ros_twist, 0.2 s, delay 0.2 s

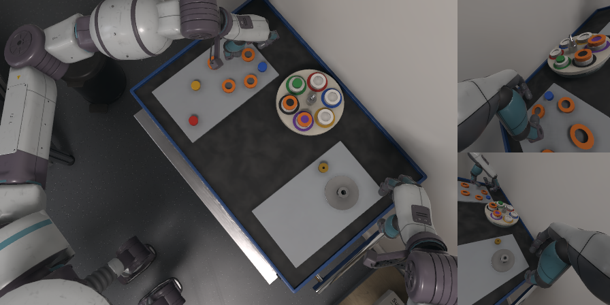R 770 -224 155, 1 0 -100, 82 57 1, 46, tips 21 25 153, 34 92 155, 9 91 155. L 810 287 37, 0 1 -100, -95 32 0, 27, tips 24 -25 133, 25 -91 135, 9 -54 93. Base. Camera 486 -25 1042, 10 13 -99, 77 -63 0

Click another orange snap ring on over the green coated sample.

right_twist: {linear: {x: 0.000, y: 0.000, z: 0.000}, angular: {x: 0.00, y: 0.00, z: 0.00}}
right_gripper: {position: 0.047}
right_thumb: {thumb_x: 0.000, thumb_y: 0.000, thumb_z: 0.000}
right_index: {index_x: 0.000, index_y: 0.000, index_z: 0.000}
right_middle: {middle_x: 0.000, middle_y: 0.000, middle_z: 0.000}
left_twist: {linear: {x: 0.000, y: 0.003, z: -0.003}, angular: {x: 0.00, y: 0.00, z: 0.00}}
left_gripper: {position: 0.027}
left_thumb: {thumb_x: 0.000, thumb_y: 0.000, thumb_z: 0.000}
left_index: {index_x: 0.000, index_y: 0.000, index_z: 0.000}
left_middle: {middle_x: 0.000, middle_y: 0.000, middle_z: 0.000}
cmd_vel: {linear: {x: 0.000, y: 0.000}, angular: {z: 0.00}}
